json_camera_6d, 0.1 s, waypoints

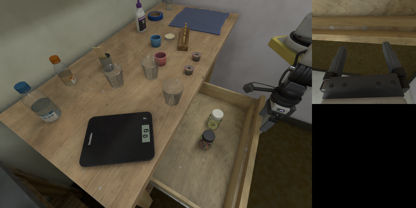R 374 56 508, -7 72 69, 44 -60 67, 68. Camera 599, -5 -61 -79
{"arm": {"position": [0.374, 0.056, 0.508], "rotation": [-0.894, -0.354, 0.274, 0.441, -0.601, 0.667], "gripper": 0.068}}

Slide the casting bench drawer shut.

{"arm": {"position": [0.405, 0.072, 0.499], "rotation": [-0.865, -0.376, 0.333, 0.500, -0.579, 0.644], "gripper": 0.068}}
